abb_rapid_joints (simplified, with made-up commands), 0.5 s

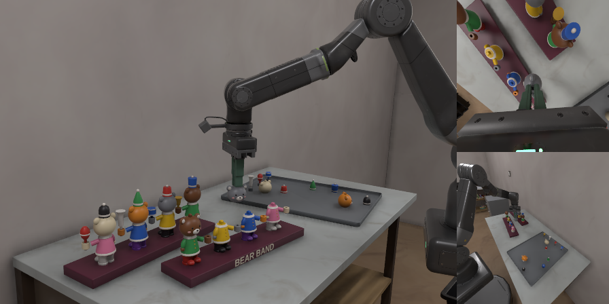R joints -25 48 65 0 67 -18, 632 190 155, 0 0 -100, 67 -74 0, 5. Torso joints 441. Base. Camera 254 1192 458, 37 -91 -21, -93 -38 2
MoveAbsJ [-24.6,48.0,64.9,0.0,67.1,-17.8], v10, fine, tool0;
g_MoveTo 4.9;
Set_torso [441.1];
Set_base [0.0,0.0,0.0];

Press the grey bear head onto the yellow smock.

MoveAbsJ [-33.7,51.0,56.6,0.0,72.3,-28.6], v300, fine, tool0;
g_MoveTo 0.0;
Set_base [-0.1,-0.1,0.0];
